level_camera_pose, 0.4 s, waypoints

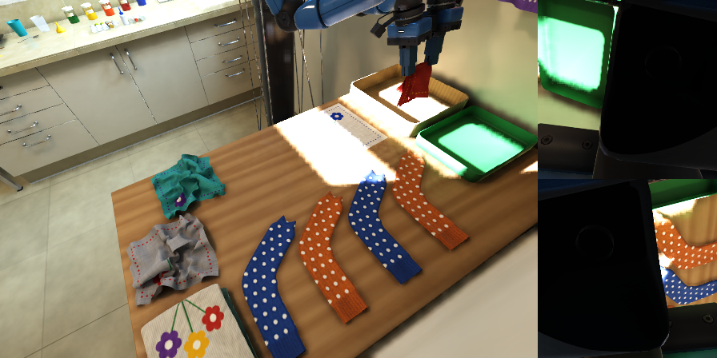R 360 386 686, 23 95 -22, 46 -31 -84, 2. L 438 385 728, 6 95 -32, -46 31 83, 2. Base. Camera 601, -7 77 63, 100 8 0
R590596421523595478546469416002 L610596432506595468454531583002 B500500500

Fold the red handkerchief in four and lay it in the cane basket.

R602600421523595478546469417000 L622600432506595468454531583000
